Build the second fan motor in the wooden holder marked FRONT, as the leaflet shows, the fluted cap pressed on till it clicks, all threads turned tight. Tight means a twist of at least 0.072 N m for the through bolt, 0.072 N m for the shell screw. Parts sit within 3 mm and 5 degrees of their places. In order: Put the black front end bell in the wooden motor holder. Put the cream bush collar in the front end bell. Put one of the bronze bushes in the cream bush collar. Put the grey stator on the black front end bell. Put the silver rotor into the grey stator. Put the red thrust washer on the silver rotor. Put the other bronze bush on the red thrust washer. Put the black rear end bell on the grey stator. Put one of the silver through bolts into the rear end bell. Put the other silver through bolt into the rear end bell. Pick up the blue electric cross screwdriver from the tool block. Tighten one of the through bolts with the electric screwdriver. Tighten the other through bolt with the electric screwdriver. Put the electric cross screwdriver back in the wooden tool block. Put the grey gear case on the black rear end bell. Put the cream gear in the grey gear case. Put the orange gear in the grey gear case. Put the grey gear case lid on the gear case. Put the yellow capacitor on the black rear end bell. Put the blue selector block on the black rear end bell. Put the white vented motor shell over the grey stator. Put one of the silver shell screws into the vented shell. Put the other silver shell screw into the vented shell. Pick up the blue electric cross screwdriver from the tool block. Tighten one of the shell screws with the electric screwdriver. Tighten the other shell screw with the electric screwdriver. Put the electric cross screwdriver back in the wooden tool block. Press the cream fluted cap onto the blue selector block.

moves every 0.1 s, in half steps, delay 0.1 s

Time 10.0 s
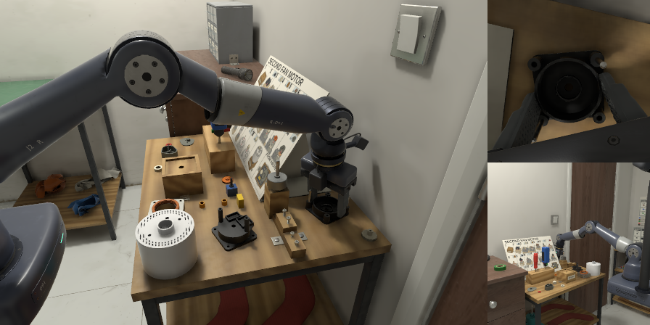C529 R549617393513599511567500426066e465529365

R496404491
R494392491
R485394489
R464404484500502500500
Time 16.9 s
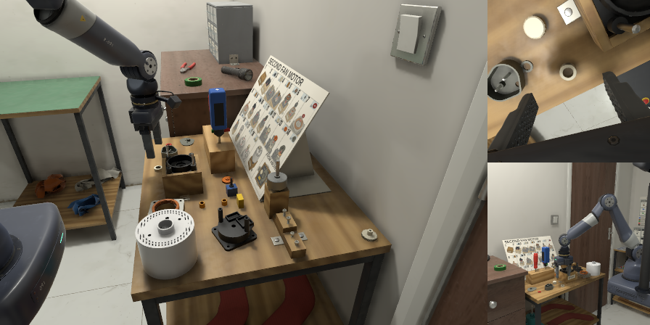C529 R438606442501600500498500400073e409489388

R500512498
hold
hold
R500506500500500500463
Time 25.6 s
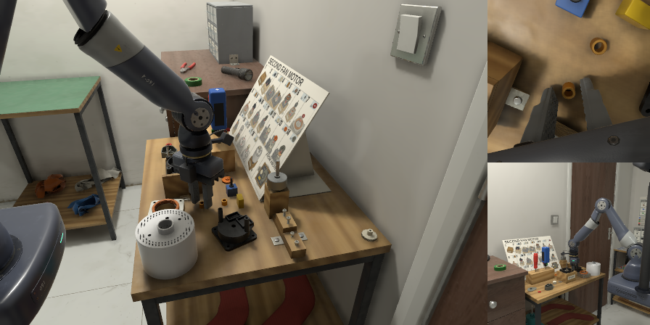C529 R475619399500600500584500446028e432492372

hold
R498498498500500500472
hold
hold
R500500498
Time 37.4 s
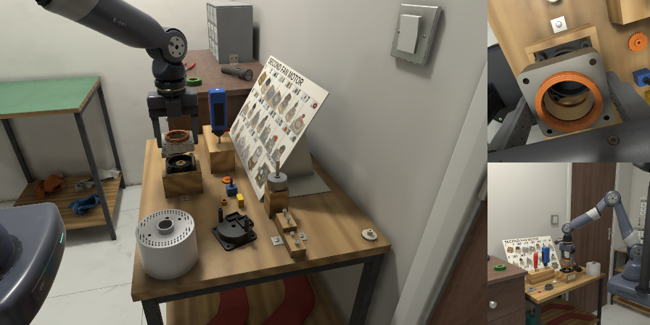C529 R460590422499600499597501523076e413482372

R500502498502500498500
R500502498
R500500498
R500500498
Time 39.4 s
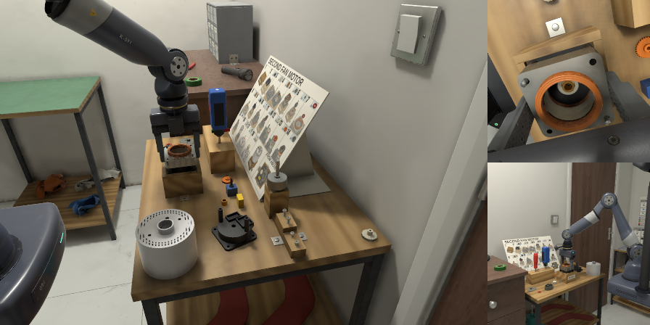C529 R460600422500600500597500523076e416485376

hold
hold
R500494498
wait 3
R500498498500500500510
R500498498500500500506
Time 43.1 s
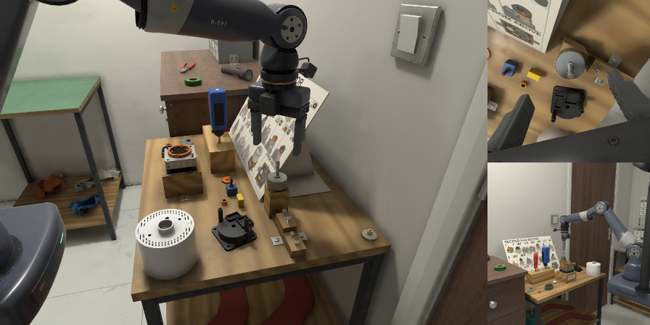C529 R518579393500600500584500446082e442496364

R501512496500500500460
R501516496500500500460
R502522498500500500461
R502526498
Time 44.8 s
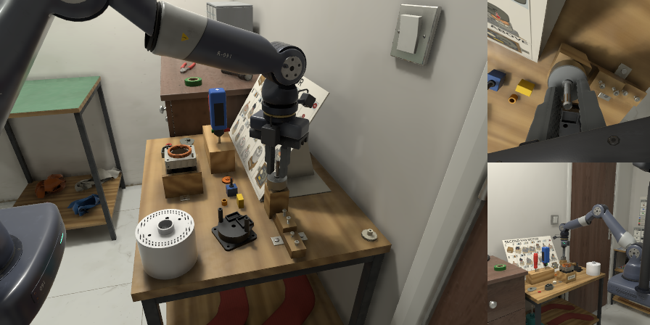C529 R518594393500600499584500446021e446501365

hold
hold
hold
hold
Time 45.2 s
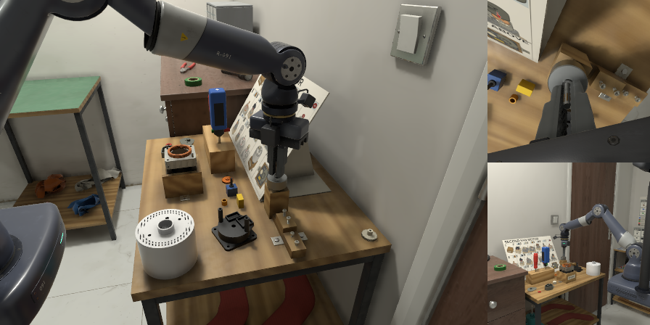C529 R518594393500600500584500446008e446500365

hold
R500488498
R500474498
R500448498
R497420497
R496406499
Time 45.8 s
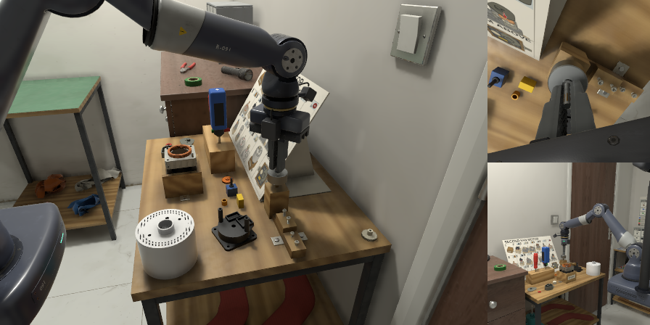C529 R518591392500600500584500446008e445499364

R496410499
R485426505
R462438515
R435446529
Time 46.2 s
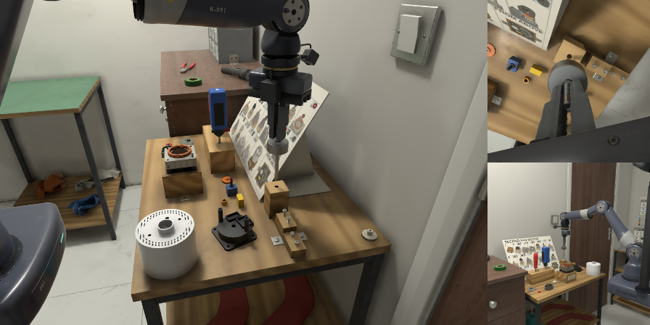C529 R517571393500600500584500446008e440494363

R409452543
R392462549
R385470553
R383480553498498502500
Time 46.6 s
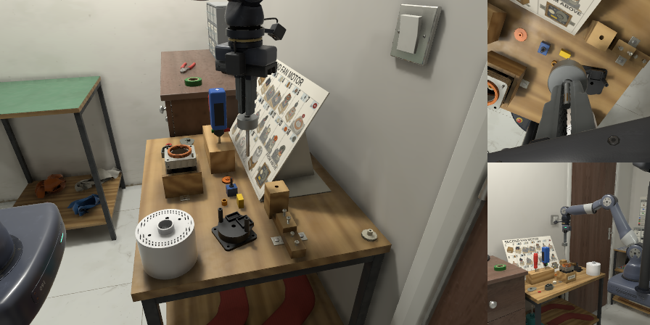C529 R499561402501600500584499446008e426484363

R383488553
R387500552
R394516548
R413538540
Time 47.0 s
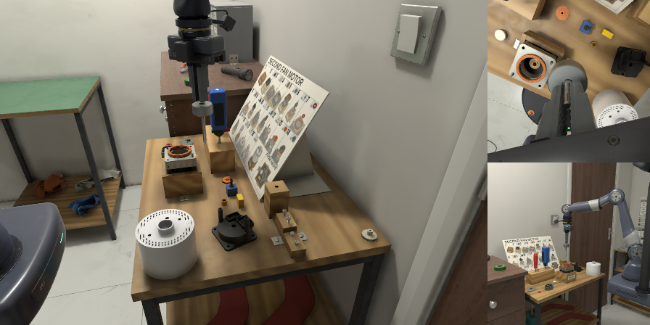C529 R475559414500600499585499447008e411478363

R437556529
R461560517
R481550506
R494532499
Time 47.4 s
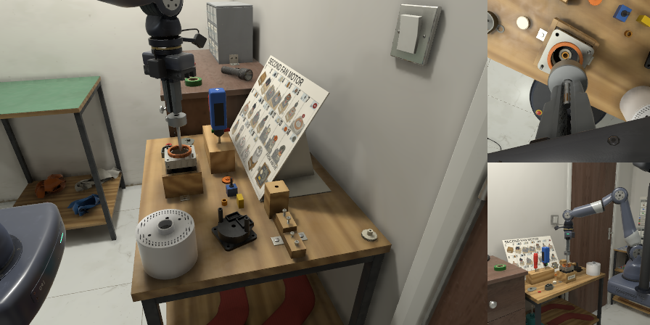C529 R460570421500600499585499447008e407477365

hold
hold
R500496498
hold
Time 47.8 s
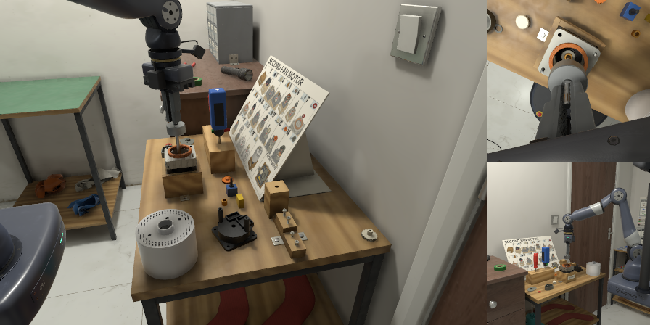C529 R460574421500600499585500447008e407478366

hold
hold
R502498498
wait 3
R500500498
R499504496
R499508496
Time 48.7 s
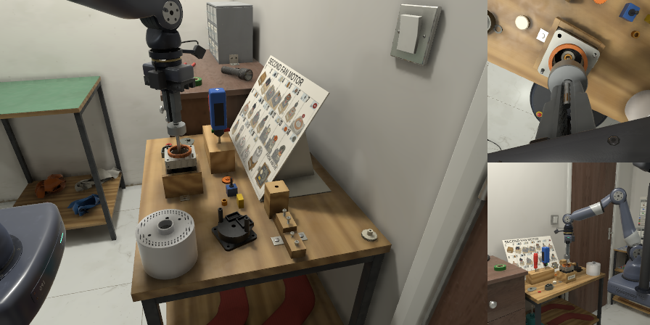C529 R460574421500600499585500447008e408478366

R500508498
R500506498
R500504498
R500504498
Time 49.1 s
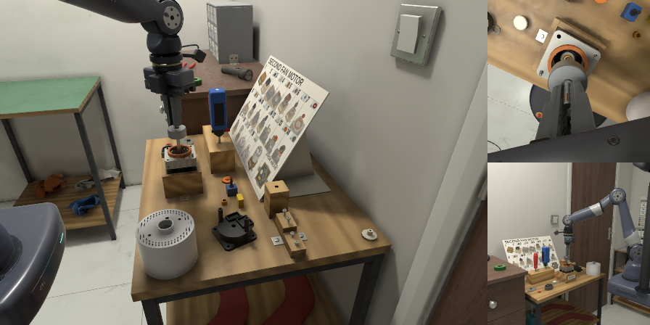C529 R460576421500600499585500447008e408478367

R500506498
R500508498
R500508498
R499508496
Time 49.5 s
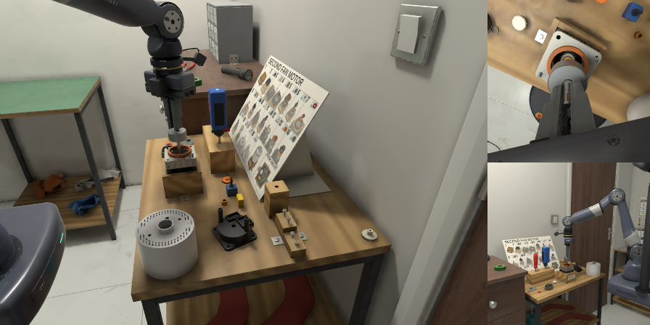C529 R460578421500600499585500447008e409479368

R497508497
R500508498
R500510498
R500508498
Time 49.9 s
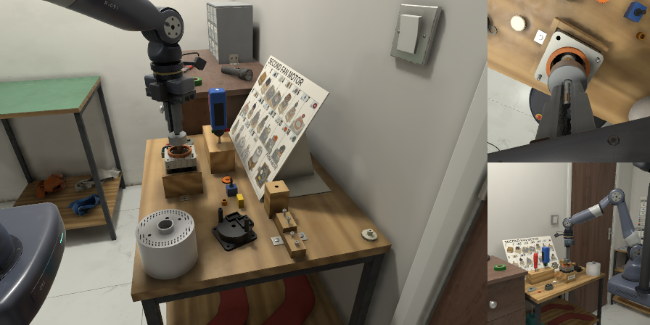C529 R460581421500600499585500447008e409479368

R500508498
R500508498
R500508498
R500508498
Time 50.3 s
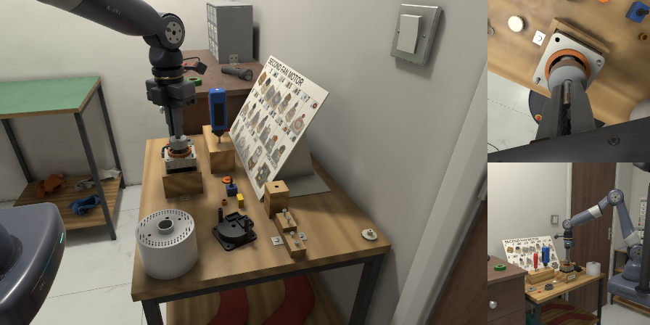C529 R460583421500600499585500447008e410480369

R500508498
R499508496
R499508496
R500508498
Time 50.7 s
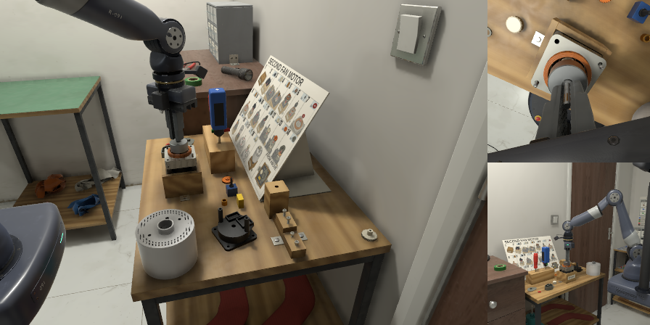C529 R460586421500600499585500447008e411480370

R500508498
R500508498
R500508498
R500508498
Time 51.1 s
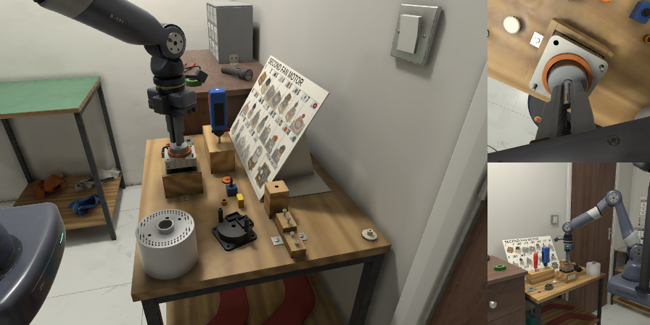C529 R460588421500600499585500447008e412481371

R500508498
R500508498
R500508498
R497508497
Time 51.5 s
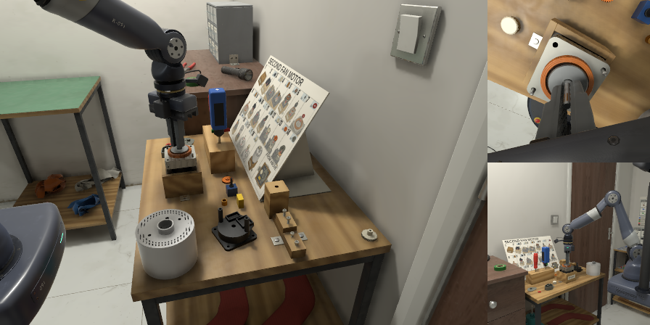C529 R460591421500600499585500447008e413482372

R497508497
R500508498
R500506498
R500502498
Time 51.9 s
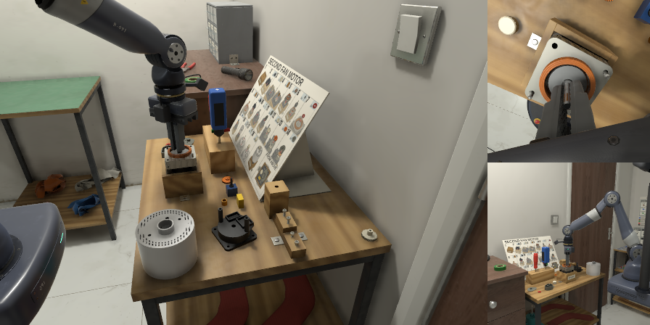C529 R460593421500600499585500447008e414482373

hold
hold
R500498498
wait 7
R500498498500500500510
R500498498500500500506
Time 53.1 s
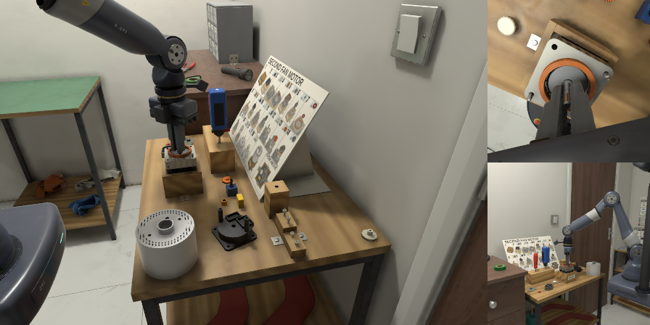C529 R460593421500600499585500447008e414482373

hold
hold
R500496498
R500484498
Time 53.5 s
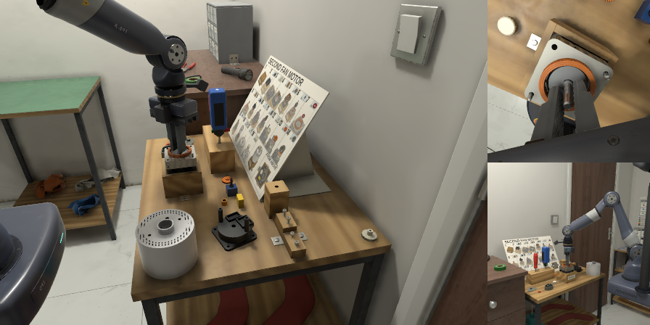C529 R460593421500600499585500447014e414483373

R499468496502500500500
R497450497
R496442501
R493452516500498500500
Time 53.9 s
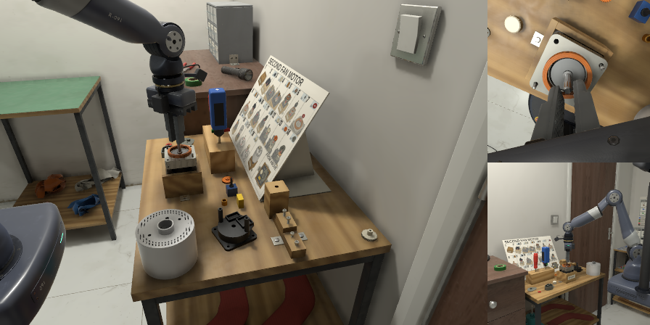C529 R460585421500600500585500447014e411481370

R487474534
R475498563500494500500
R466518586500492500500
R458532604500488500500
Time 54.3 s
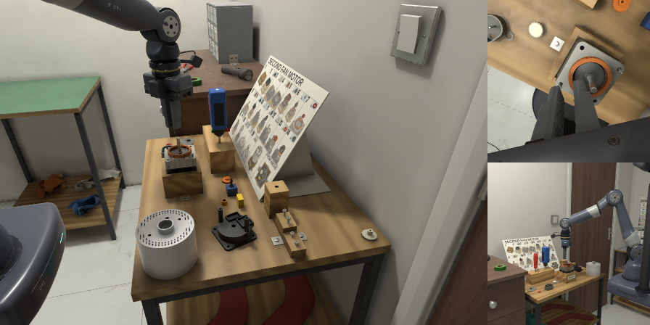C529 R456582431500600500586500450014e410481372

R455540611500486500500
R456544612502486500500
R457548610502486500500
R456554606502486502500
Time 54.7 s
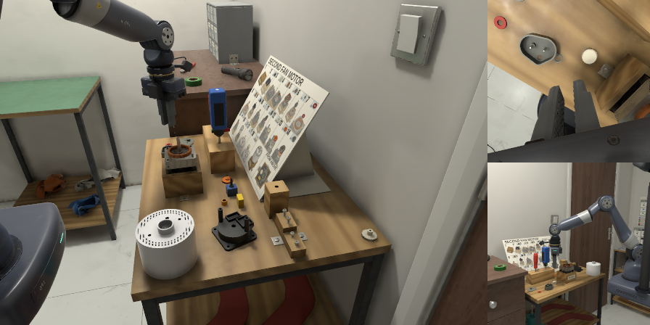C529 R447591455501600499591499458014e411490389

R458562604502486502500
R465568590502488500500
R471568572502490500500
R483556543502494500500
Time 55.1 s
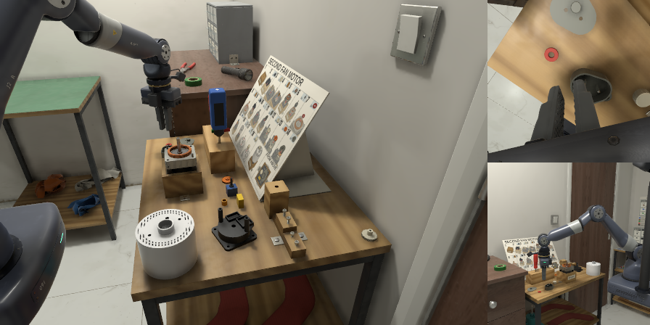C529 R439604476500600499594499467014e410504406

R492540520
R497520507502498500500
hold
hold
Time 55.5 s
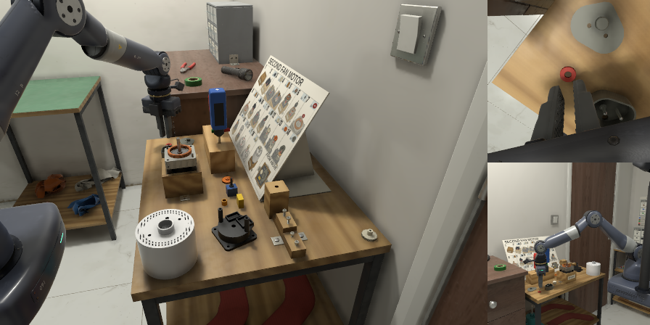C529 R437612481500600500595499470014e410512412

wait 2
R502506500500500500519
R503516503
R503528503
R501534504
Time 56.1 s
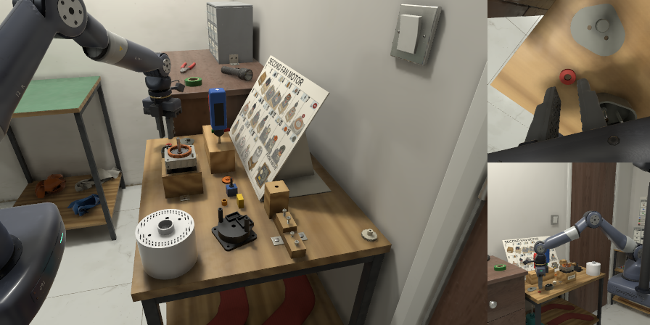C529 R438614481500600500595500470026e411513413

R500530502
R500520498
R500508498
R500502498
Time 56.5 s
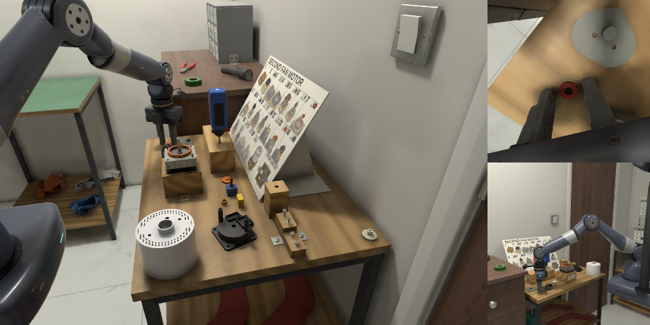C529 R438620482500600500595500470033e411517415

hold
hold
R500498498500500500477
hold
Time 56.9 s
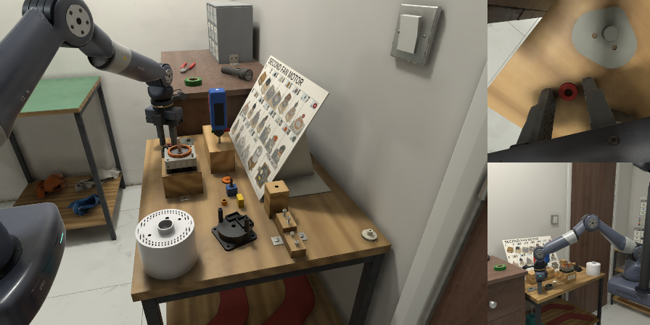C529 R438621482500600500595500470032e411517415

hold
hold
R500496498
R500484498
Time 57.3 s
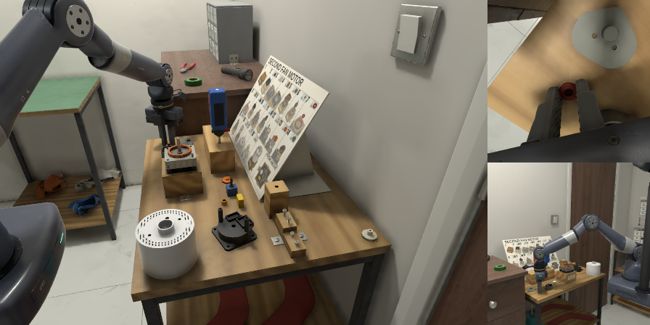C529 R438621482500600500595500470019e411517415

R499464496502502500500
R503438487500506500500
R508418474500512500500
R518408451500516502500
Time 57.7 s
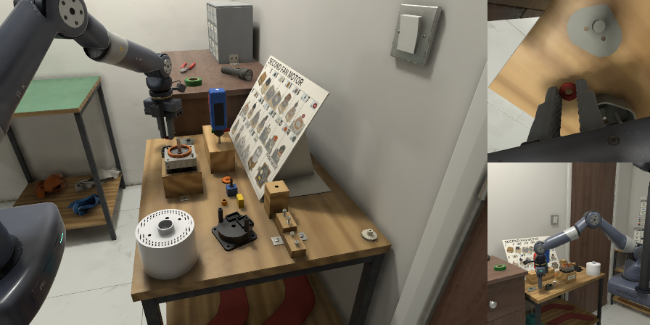C529 R439611481501600500594499467019e411513412

R525408427500520502500
R533422411498524500500
R539434399498528500500
R541448390498528500500
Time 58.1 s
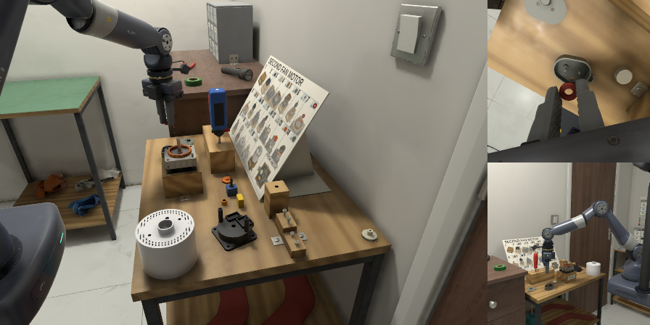C529 R444593465500600500588500452019e411497399

R542454386498528500500
R542460386498526500500
R544464386498524500500
R540470395498520498500
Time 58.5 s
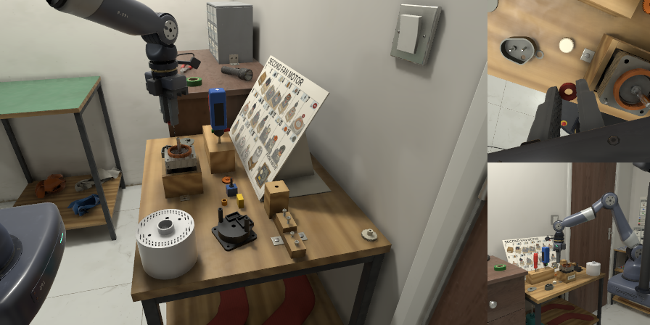C529 R453584440499600500576501435019e411485381

R536476406498516498500
R525488431498510500500
R515500456500506500500
R507504478
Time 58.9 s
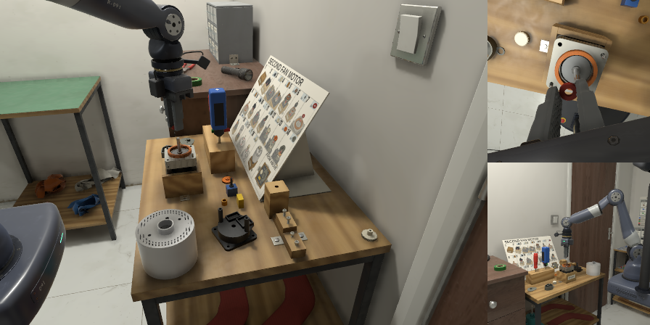C529 R460580423499600500569500427019e410480370

R503500493
hold
hold
R500500498
R500504498498500500500
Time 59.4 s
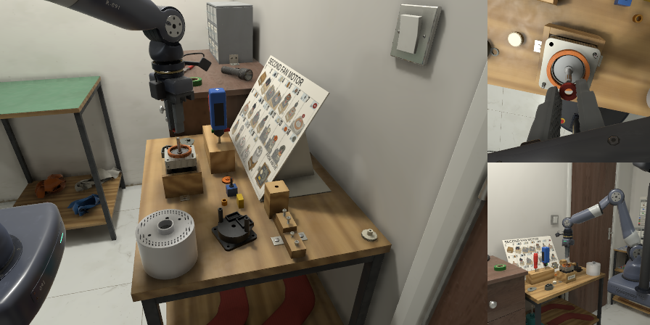C529 R460580422500600500568500427019e410479368

R500508498
R500510500
R500510498
R500510498
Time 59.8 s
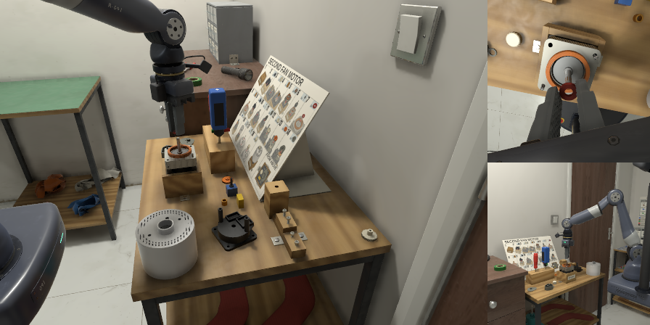C529 R460582422500600499568499427019e410480369

R500510498
R498508498
R498506498
R500504498
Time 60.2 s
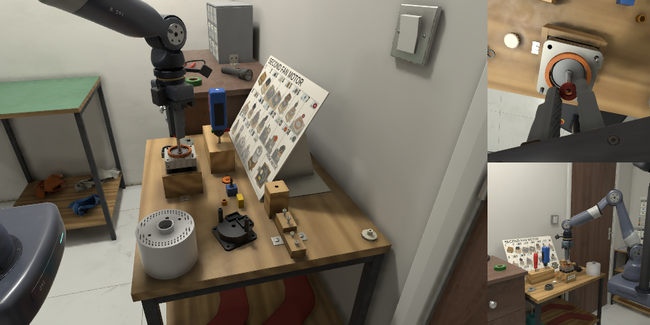C529 R460584422500600499568499427019e411480370

R500504498
R500506498
R500508498
R499510496
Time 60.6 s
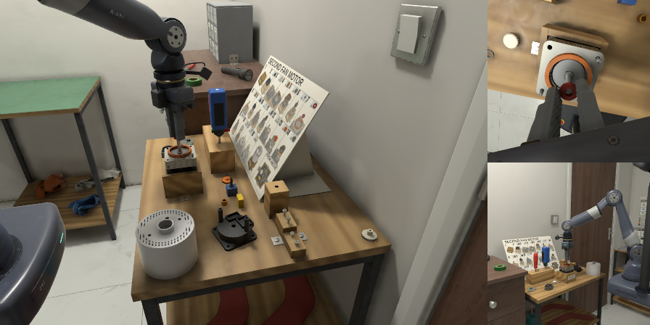C529 R460585422500600499568499427019e412481371

R499510496
R500510498
R500510498
R500510498
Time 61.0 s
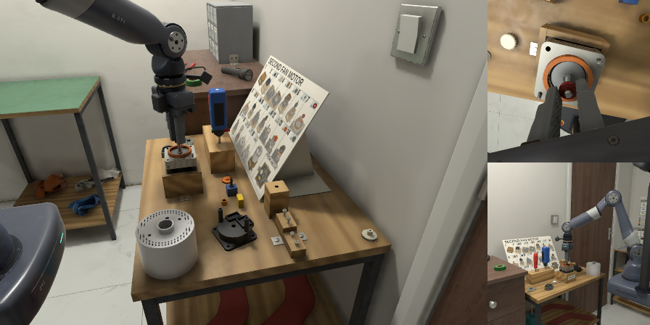C529 R460588422500600499568499427019e412481371

R500510498
R500510498
R500510498
R500510498
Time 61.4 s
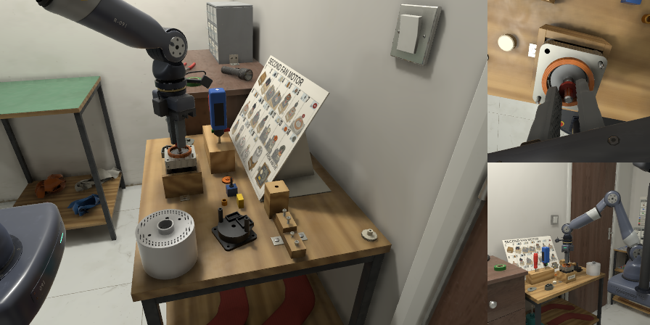C529 R460590422500600499568499427019e413482372

R500510498
R500510498
R500510498
R500508498
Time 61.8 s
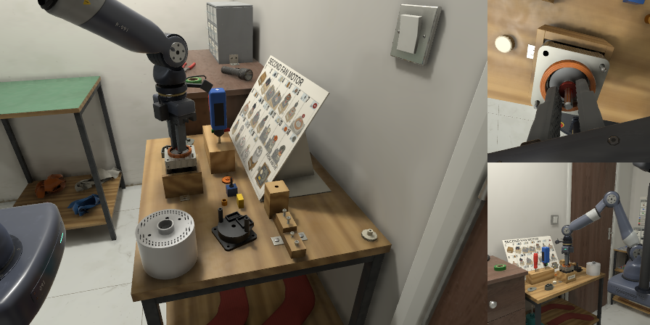C529 R460593422500600499568499427019e414483373

R500504498
R500502498
R500502498
hold
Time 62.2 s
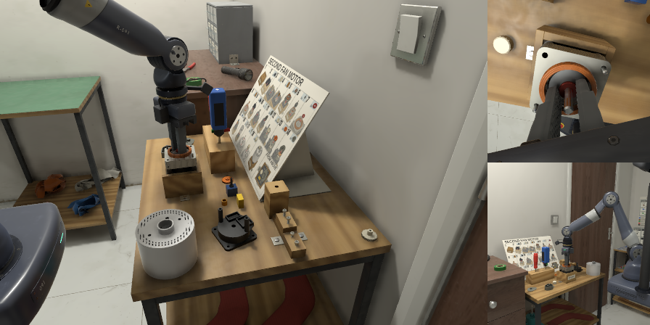C529 R460594422500600499568499427019e415483374

hold
R500500498500500500510
R500500498500500498505
hold
